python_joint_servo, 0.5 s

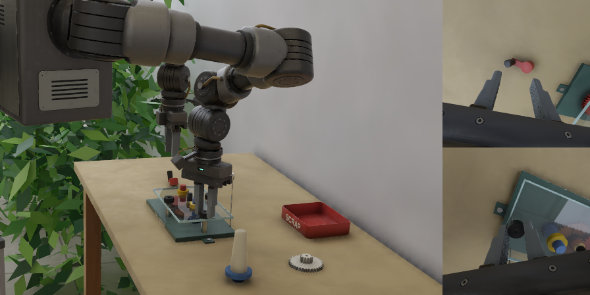R joints 83 12 -116 109 -66 -16 165, 405 -101 65, 0 0 -100, -35 94 0, 23. L joints 87 33 -112 91 -66 -3 -43, 535 272 100, 0 -1 -100, -18 -98 1, 44. Torso joints 842. Base. Camera -437 -1348 627, 56 79 -26, 82 -56 5
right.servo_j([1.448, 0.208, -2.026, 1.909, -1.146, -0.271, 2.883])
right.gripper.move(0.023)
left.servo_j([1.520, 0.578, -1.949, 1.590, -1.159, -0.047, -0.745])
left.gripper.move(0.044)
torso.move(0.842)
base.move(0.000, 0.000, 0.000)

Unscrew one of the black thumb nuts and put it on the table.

right.servo_j([1.468, 0.197, -2.065, 1.906, -1.106, -0.260, 2.446])
right.gripper.move(0.000)
left.servo_j([1.519, 0.576, -1.951, 1.585, -1.157, -0.045, -0.750])
